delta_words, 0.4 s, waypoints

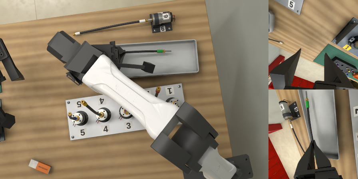R -32 759 180, 17 90 40, 6 39 -92, 5. L -319 693 83, 2 98 20, -91 10 -41, 75. Camera 1642, 0 99 10, 100 0 0

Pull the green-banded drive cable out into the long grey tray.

R left 2 down 33 near 1 tipaway 0 close 3 L right 0 tipaway 0
